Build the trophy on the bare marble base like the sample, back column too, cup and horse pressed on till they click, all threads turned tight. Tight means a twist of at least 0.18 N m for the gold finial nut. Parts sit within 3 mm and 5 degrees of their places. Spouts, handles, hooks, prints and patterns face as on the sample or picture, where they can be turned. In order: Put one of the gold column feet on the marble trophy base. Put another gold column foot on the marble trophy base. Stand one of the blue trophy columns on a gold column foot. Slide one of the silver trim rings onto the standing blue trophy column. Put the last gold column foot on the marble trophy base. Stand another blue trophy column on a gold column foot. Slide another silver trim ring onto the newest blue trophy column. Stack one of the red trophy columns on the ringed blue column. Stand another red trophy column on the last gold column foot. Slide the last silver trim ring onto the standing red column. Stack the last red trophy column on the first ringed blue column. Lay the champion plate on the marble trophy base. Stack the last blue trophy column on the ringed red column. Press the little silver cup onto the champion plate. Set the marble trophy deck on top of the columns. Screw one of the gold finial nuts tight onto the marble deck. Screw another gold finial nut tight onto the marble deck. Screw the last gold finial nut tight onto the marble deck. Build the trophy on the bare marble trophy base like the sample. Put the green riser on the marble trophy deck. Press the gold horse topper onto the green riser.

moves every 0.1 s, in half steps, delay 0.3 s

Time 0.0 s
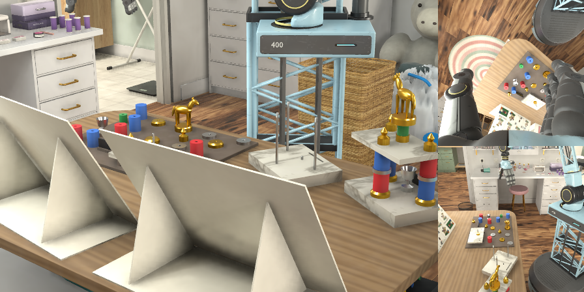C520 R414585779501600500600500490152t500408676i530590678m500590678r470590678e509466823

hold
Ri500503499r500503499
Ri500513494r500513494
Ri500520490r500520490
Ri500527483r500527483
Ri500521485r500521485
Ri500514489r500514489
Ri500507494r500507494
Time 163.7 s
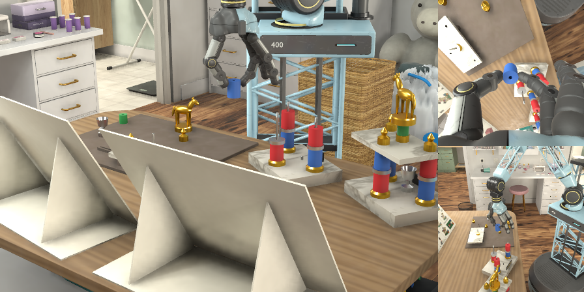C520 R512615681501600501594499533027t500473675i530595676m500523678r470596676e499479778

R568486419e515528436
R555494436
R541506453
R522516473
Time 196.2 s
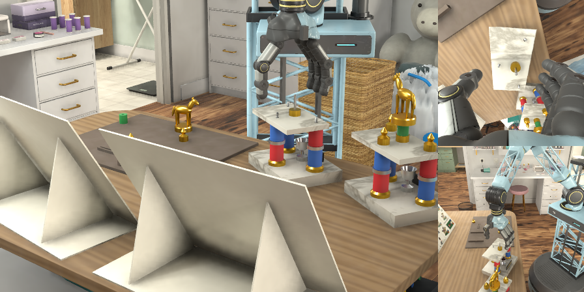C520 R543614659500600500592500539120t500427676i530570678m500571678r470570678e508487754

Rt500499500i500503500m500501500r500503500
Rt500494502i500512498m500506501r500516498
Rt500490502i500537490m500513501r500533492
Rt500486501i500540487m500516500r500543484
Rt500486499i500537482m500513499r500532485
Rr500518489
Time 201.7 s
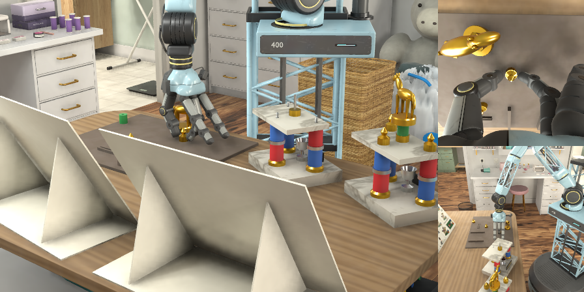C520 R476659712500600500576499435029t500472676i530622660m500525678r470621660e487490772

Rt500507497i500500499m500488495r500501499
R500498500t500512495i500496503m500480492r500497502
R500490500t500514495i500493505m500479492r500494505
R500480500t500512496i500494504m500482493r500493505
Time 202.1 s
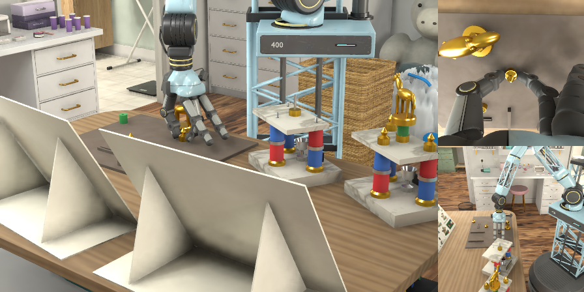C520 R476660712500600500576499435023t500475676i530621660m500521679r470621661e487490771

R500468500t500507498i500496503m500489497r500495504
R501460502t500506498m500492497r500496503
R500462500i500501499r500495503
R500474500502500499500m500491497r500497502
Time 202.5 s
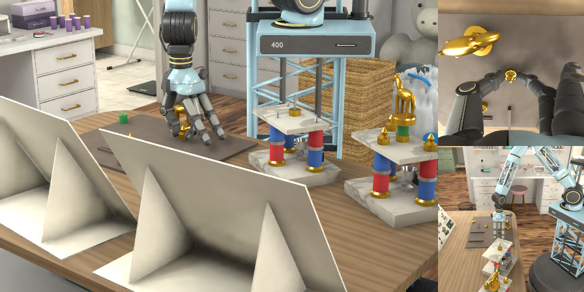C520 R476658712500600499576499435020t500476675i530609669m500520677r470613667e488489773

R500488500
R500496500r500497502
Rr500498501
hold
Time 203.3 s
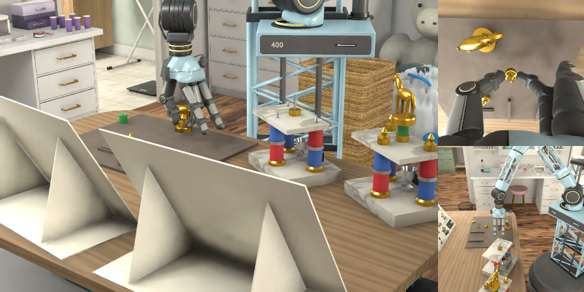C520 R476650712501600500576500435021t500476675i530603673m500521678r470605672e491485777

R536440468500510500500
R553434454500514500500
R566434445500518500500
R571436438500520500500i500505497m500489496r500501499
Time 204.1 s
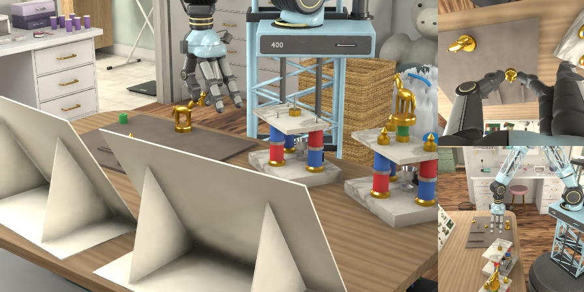C520 R492630699500600500565500424021t500476675i530605672m500521678r470602673e505476778

R581466429499522498500t500514495m500479492r500495502e536498465
R581470429500524500500r500497501e534502462
R581472429500524500500r500497501
R583472427499522498500r500497501
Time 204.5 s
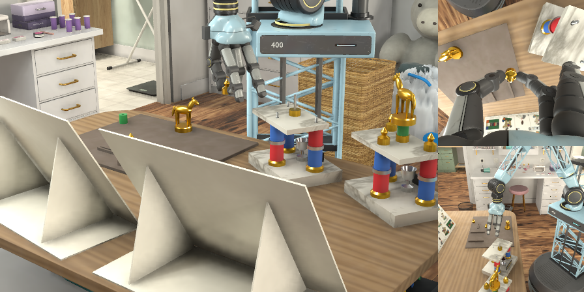C520 R508619685500600500552500415020t500477675i530608670m500520678r470600674e514473774

R584472429499522498500
R582474430499522498500
R581476429500524500500
R583478427500524500500
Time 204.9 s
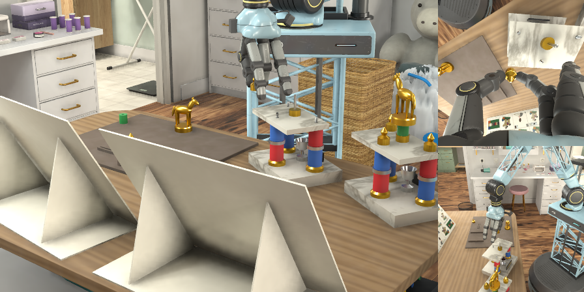C520 R525613671500600500537500407020t500477675i530608670m500520678r470595676e522474765

R584482426499522498500
R578494431499522498500
R568504441499520498500
R551524458498514501500
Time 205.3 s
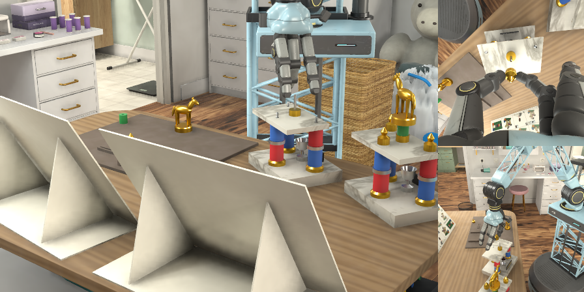C520 R540609658500600501523501403020t500477675i530608670m500520678r470595676e529477756

R529540475498508501500
R512546489
R502542496e490516482
R498534501t500509497m500486495
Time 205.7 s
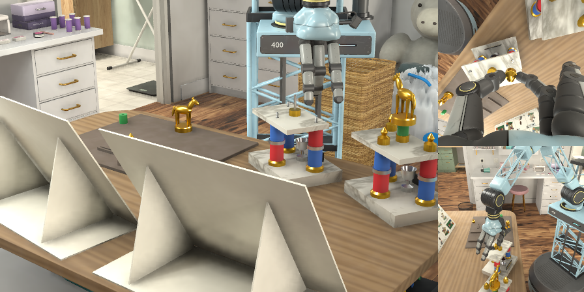C520 R554610646500600501509501400020t500477675i530608670m500520678r470595676e536483745

R498526501t500505498i500499500m500492497r500499501
hold
hold
R498500501i500496502
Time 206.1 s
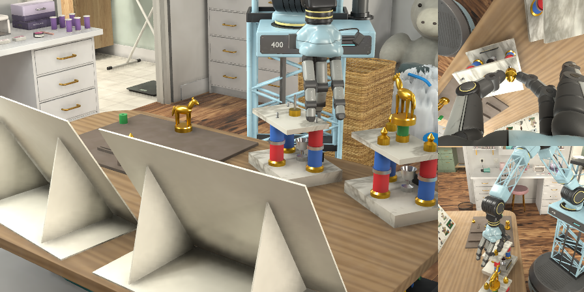C520 R556619645500600500508500400020t500477675i530608670m500520678r470595676e535487740

Ri500494503r500500499
hold
Ri500495503
Ri500495502r500501500
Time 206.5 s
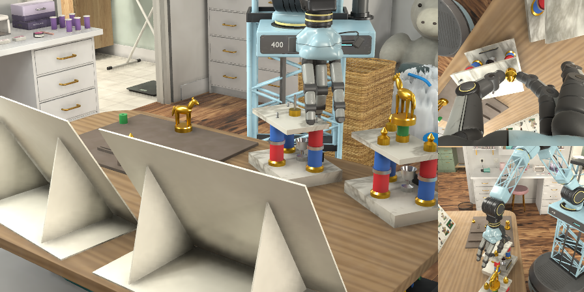C520 R556621645500600500508500400021t500476675i530605672m500520678r470594677e535487740

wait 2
R501504502i500498501
R501510504
R501516504
R500516500
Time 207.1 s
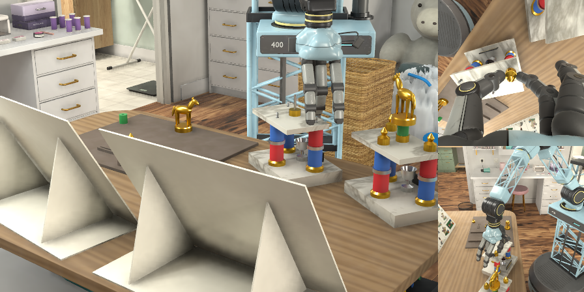C520 R556621645500600500508500400021t500476675i530596675m500520678r470595676e535487740

R500514500
R500510500
hold
hold
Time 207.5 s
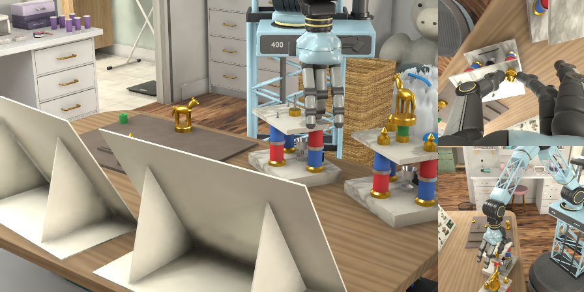C520 R556623645500600500508500400021t500476675i530595676m500520678r470594676e535488739

hold
R500502500
R500504500
Rm500492498
R501500502500506500500t500505499m500493498r500501500
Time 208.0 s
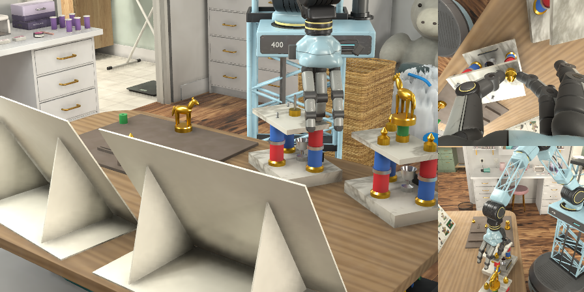C520 R556625645500600500508500400021t500476675i530595676m500520678r470594676e535488738

R501500502500540500500i500501500
R503500500500578500500i500501499r500501499
R503498500500598500500m500492497
R500498500499602498500t500506498m500489497
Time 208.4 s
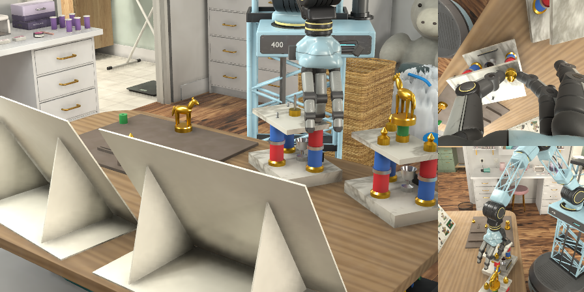C520 R556625645500600500504500400021t500476675i530595676m500521678r470595676e535488738

R498500501499602498500t500508497m500487495
R498498501500602500500t500509497m500486495e537496500
R500498500502600499500t500510496i500499501m500484494r500499501
R500498500500600500500
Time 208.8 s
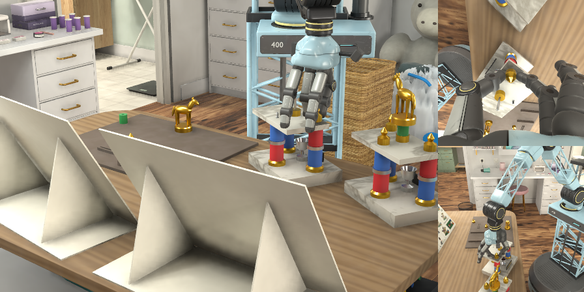C520 R557625645500600500439500421020t500477675i530596676m500520678r470595675e543487738

R500498500500578500500t500505499m500492498
R500498500500544500500t500501500i500500499m500501500r500500499
R500498500t500499500r500501499
Rt500499500i500501499m500501500
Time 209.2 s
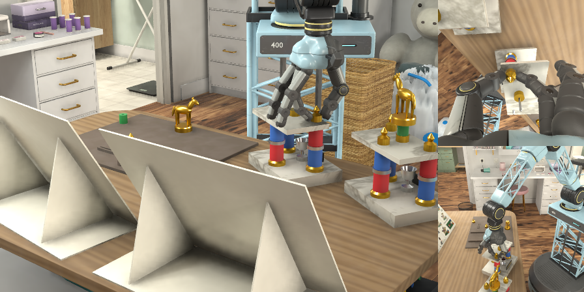C520 R557625645500600500402500480020t500477675i530595676m500520678r470595676e551486738

R500500500500474500500t500499500
R500500500500436500500t500498500m500501500
R498502501500408500500t500497499m500502499
R500502500498398501500m500502499
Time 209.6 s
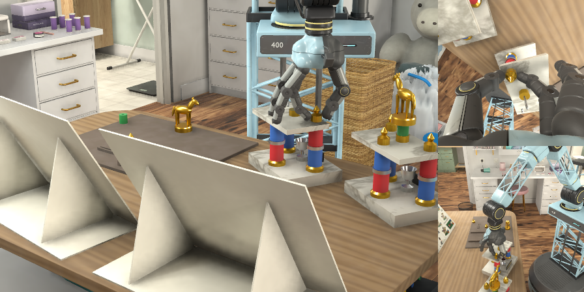C520 R557625645501600500400501492023t500476676i530595675m500522678r470595675e554485738

R500500500498398501500t500499500i500504499m500502500r500504498e453506501
R500498500500398500500i500516492r500516492
R498500501500400500500t500501501i500528482m500498501r500528482
R498502501500400500500t500504500m500495500
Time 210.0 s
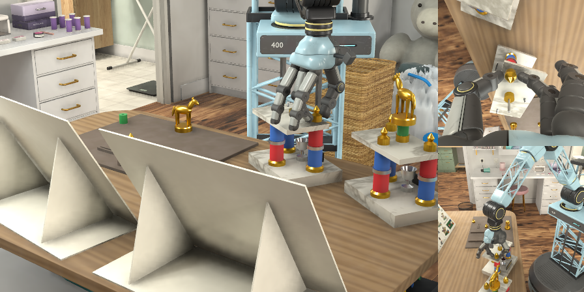C520 R557626645500600500426500432028t500473675i530596675m500524678r470596675e548486738

R501502502500410500500t500504500
R500500500500442500500t500505500m500494500r500505496
R500500500500476500500t500501500m500497499
R500500500500494500500t500505498i500498501m500491496r500497503
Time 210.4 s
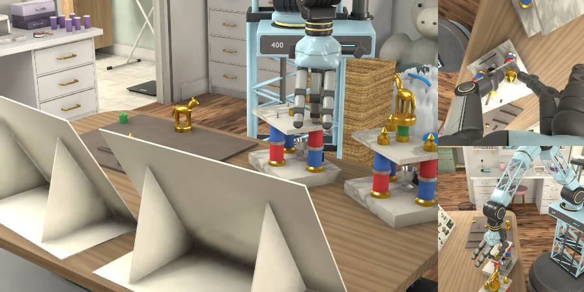C520 R557625645500600500481500402026t500474676i530621661m500523678r470620661e538488738

R500500500500512500500t500509497i500494505m500484494r500493506
R500500500500548500500t500511496i500493506m500482493r500491507
R501498502500584500500t500511496i500492506m500482493r500492507e531492499
R500498500502600499500i500492506r500492506
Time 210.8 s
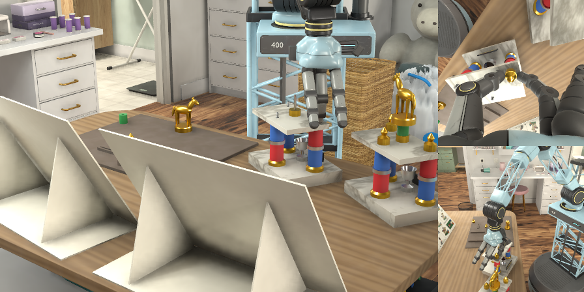C520 R556625645500600500508500400022t500476676i530623659m500521678r470623658e535488738

R500498500502602499500i500492506r500492505
R502498499500602500500i500492505r500492505
R502496499500602500500t500511496i500492505m500483494r500492505
R500496500500600500500i500492505r500492505
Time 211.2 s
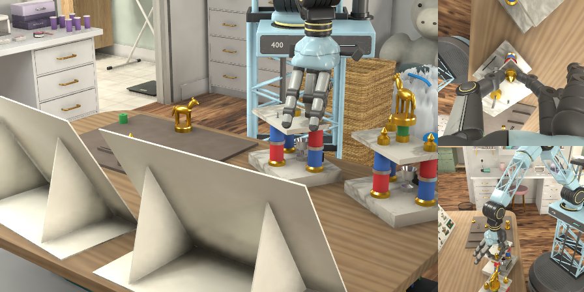C520 R556626645500600500459500409020t500476675i530614665m500520678r470614666e541487738

R500496500500598500500t500509497i500494504m500485495
R500496500500572500500t500504499i500499500m500494498r500500499
R500498500500536500500t500499500i500504497m500500499r500505497
R500498500500510500500m500500499
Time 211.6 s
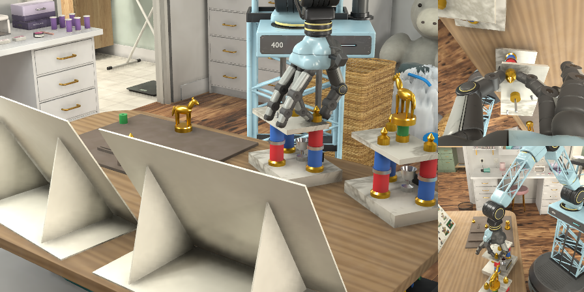C520 R556626645501600501405501467020t500477675i530604672m500520678r470603673e550486738

Rt500499500m500500499
R500500500498468501500t500499500m500501500e482500500
R500502500498428501500t500497500m500502500
R498502501500402500500
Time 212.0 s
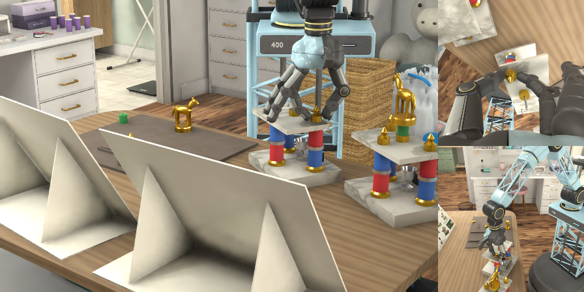C520 R557625645501600500400501492023t500475676i530606670m500522678r470606671e554486738

R500500503501398502500
R500500500500398500500i500504497m500502500r500504497
R500500500500398500500i500511493r500511493
R498502501500400500500t500503500i500517487m500497500r500517487e450510501
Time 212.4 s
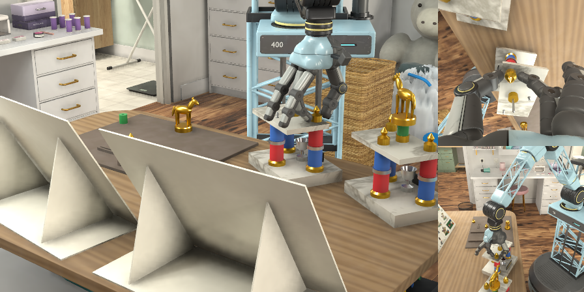C520 R557626645500600500412500452027t500473676i530607670m500523678r470607670e549486738

R500500503500400500500t500504500m500495500
R498500501500416500500t500504500
R500500500500450500500t500504500m500499500
R502500499500480500500t500501500i500501500m500497499
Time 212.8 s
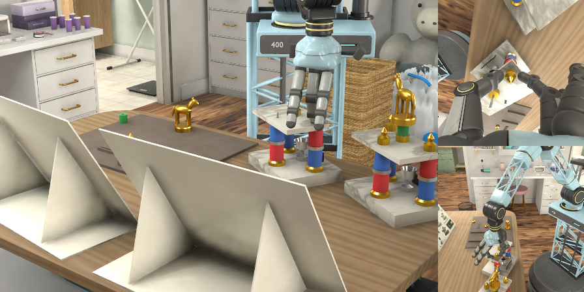C520 R557625645500600500476500403026t500474676i530620661m500523678r470620661e540487738

Rt500505498i500497503m500490496r500496503
R500500500500518500500t500509497i500493506m500483494r500493506
R500500500500558500500t500511496i500493506m500482494r500492506
R500498500500590500500t500511496i500492506m500483494r500492506
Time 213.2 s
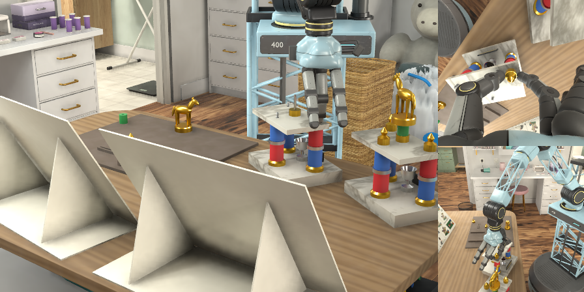C520 R557625645500600500508500400023t500476676i530625656m500522678r470624657e535488738

R500498500502602499500i500492506r500492506
R500498500500602500500i500492506r500492505
R500498500500600500500i500492505r500492505e538492501
R500498500500600500500i500492505r500492505
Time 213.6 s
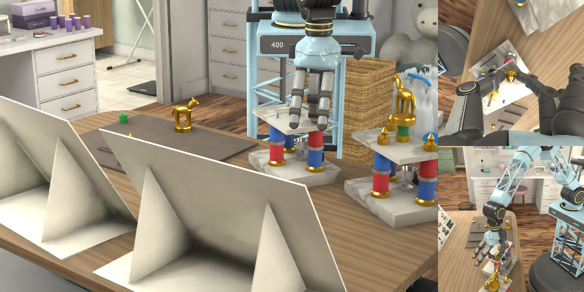C520 R556626645500600500464500407021t500476676i530616664m500520678r470615665e540487738

R500498500500602500500i500492505r500492505
R502496499500596500500t500508497i500495503m500488496r500495503
R502498499500564500500t500503499i500501499m500496499r500501499
R500498500500530500500t500499500i500505497m500499500r500505497
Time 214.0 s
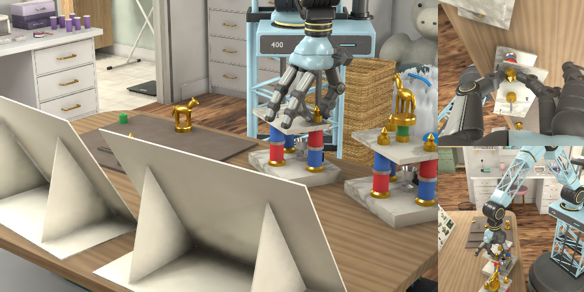C520 R556626645500600501416501446020t500476675i530607670m500520678r470606670e548486738

Rm500500499
Rt500499500
Rt500499500m500500499
Rt500497500m500502500
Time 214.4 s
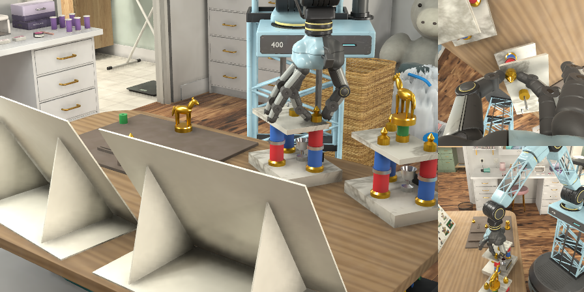C520 R556625645500600501400500492023t500475676i530606670m500522678r470605671e554486738

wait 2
Rt500499500i500506496m500502500r500507495
Ri500511492r500512492
R500500500500494500500i500513491r500512491
R500500500500460500500i500510492r500510493
R500502500500422500500i500506495r500507495
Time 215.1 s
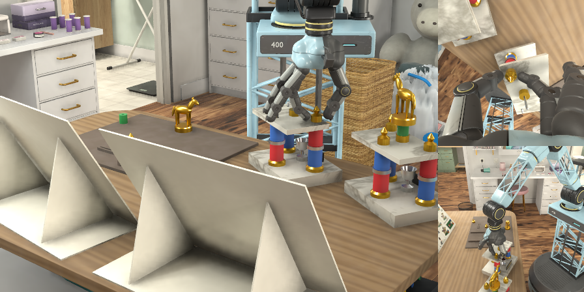C520 R557625645500600501400500492029t500472676i530609669m500524678r470608669e554485738

R498502501500402500500i500504497r500504496e453504501
R500502500500400500500
R500500500500400500500r500503498
R501500502500398500500r500504496
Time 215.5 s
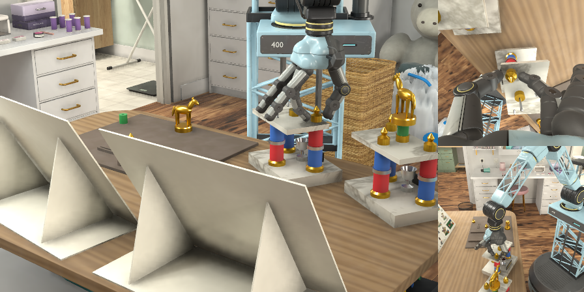C520 R557626645500600501406500465030t500472676i530622659m500525678r470623659e551486738

R500500503500398500500t500504500i500501499m500496500
R498500501500400500500t500505500e452512500
R500502500502424499500m500495500
R500500500502458499500t500505500m500495500
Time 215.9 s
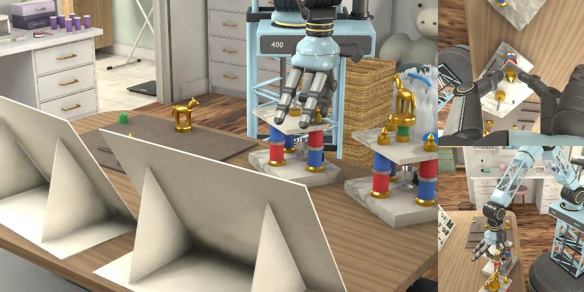C520 R557626645500600500454500411030t500472676i530623658m500526678r470623658e542487738

R500500500500484500500t500501500m500499500
Rt500504498i500500499m500493497r500498502
R500500500500526500500t500508497i500497503m500486495r500494505
R500500500500566500500t500511496i500493506m500483493r500493506
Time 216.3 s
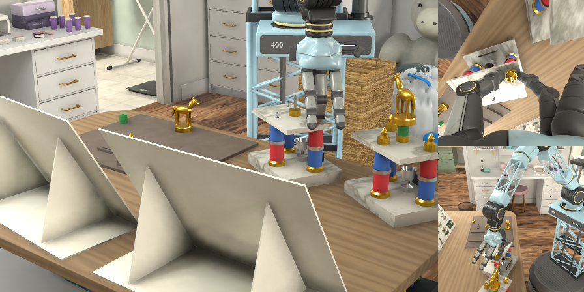C520 R557626645500600501506501400022t500476676i530623659m500522678r470625657e535489738

R500498500500594500500i500492506r500492506
R500498500500602500500t500511496i500492506m500483494r500492506
R500498500500602500500i500493505r500492506
R500496500500602500500i500493504r500492505
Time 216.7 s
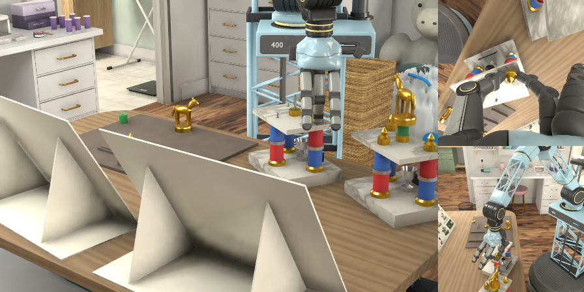C520 R557626645500600501488501401020t500477675i530619662m500520678r470620661e538488738

R500496500500600500500i500495503r500492505e537492502
R500496500500600500500i500495503r500492505
R500496500500590500500t500507498m500489496r500496502
R500496500498558501500t500502499i500501500m500497499r500502499
